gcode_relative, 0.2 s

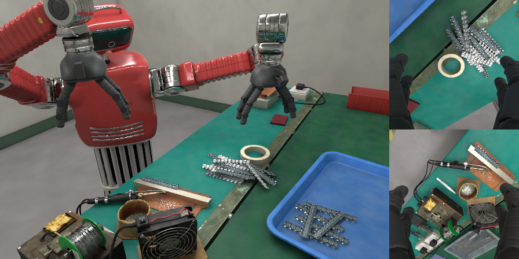R 544 11 277, 0 0 -100, 0 100 0, 126, tips 18 -74 147, 18 74 147, -18 74 147, -18 -74 147. L 493 465 197, 0 0 -100, 0 -100 0, 126, tips 18 74 147, 18 -74 147, -18 -74 147, -18 74 147. Camera 1190 141 538, -88 14 -45, 19 98 -5

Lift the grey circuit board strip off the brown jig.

T2 G91 G1 X-0.1 Y-0.6 Z-8.0
